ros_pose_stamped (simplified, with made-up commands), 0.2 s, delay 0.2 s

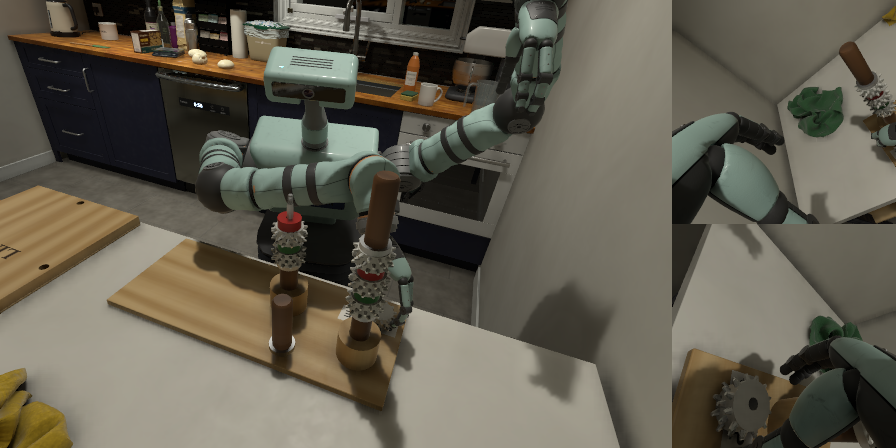R 587 176 940, 13 -17 -98, 77 64 -1, 71, tips 12 -2 105, 18 80 105, 3 81 106. L 493 308 1259, 0 0 -100, -100 0 0, 81, tips 13 10 103, 18 -89 104, 3 -90 105. Base. Camera 1020 103 1360, -84 -2 -54, -8 99 8
right_pose: {position: {x: 0.5871, y: 0.1762, z: 0.9398}, orientation: {x: 0.423, y: 0.900, z: -0.048, w: 0.096}}
right_gripper: {position: 0.0705}
right_thumb: {thumb_x: 0.0124, thumb_y: -0.0025, thumb_z: 0.1047}
right_index: {index_x: 0.0180, index_y: 0.0805, index_z: 0.1053}
right_middle: {middle_x: 0.0030, middle_y: 0.0809, middle_z: 0.1056}
left_pose: {position: {x: 0.4931, y: 0.3076, z: 1.2590}, orientation: {x: 0.707, y: -0.707, z: 0.000, w: 0.001}}
left_gripper: {position: 0.0806}
left_thumb: {thumb_x: 0.0127, thumb_y: 0.0103, thumb_z: 0.1033}
left_index: {index_x: 0.0178, index_y: -0.0890, index_z: 0.1043}
left_middle: {middle_x: 0.0034, middle_y: -0.0895, middle_z: 0.1053}
base: {forward: 0.0000, left: 0.0000, turn_left: 0.000}

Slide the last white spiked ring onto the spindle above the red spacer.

right_pose: {position: {x: 0.5839, y: 0.1805, z: 0.9252}, orientation: {x: 0.423, y: 0.900, z: -0.047, w: 0.096}}
right_gripper: {position: 0.0627}
right_thumb: {thumb_x: 0.0124, thumb_y: 0.0015, thumb_z: 0.1047}
right_index: {index_x: 0.0180, index_y: 0.0765, index_z: 0.1053}
right_middle: {middle_x: 0.0030, middle_y: 0.0769, middle_z: 0.1056}
left_pose: {position: {x: 0.4928, y: 0.3078, z: 1.2590}, orientation: {x: 0.707, y: -0.707, z: 0.000, w: 0.001}}
